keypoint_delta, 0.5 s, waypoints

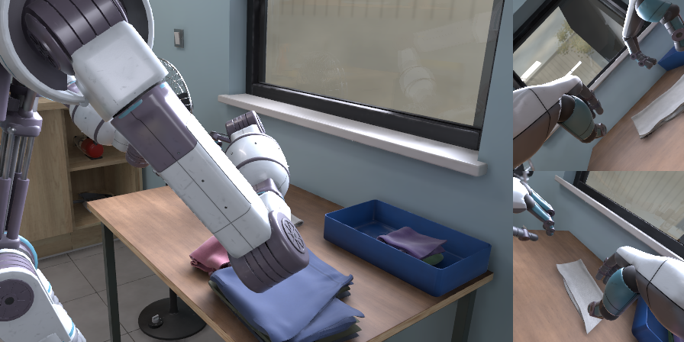R 23 482 1362, 3 98 20, 48 -19 86, 56, tips 21 20 153, 30 96 155, 6 97 155. L -127 477 1533, 54 67 51, -68 70 -19, 23, tips 21 -36 153, 30 -80 155, 6 -80 154. Base. Camera 619, 1 31 95, 100 -2 0

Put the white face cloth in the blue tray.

R531520579525495449442515480t500500500i500500500m500500500 L500500500503497501497503499t500500500i500500500m500500501 B500500500
